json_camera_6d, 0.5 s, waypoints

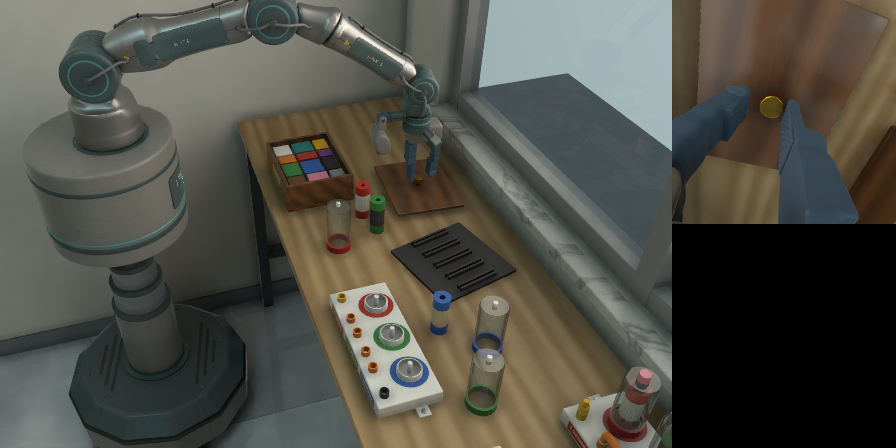R 196 -127 1695, 0 79 61, -97 14 -17, 36. Base. Camera 1000, -1 -79 -62
{"arm": {"position": [0.196, -0.127, 1.695], "rotation": [0.223, 0.598, -0.770, -0.975, 0.140, -0.174], "gripper": 0.036}, "base": [0.000, 0.000, 0.000]}

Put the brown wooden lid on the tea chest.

{"arm": {"position": [0.198, -0.114, 1.706], "rotation": [0.223, 0.597, -0.771, -0.975, 0.143, -0.171], "gripper": 0.036}, "base": [0.000, 0.000, 0.000]}
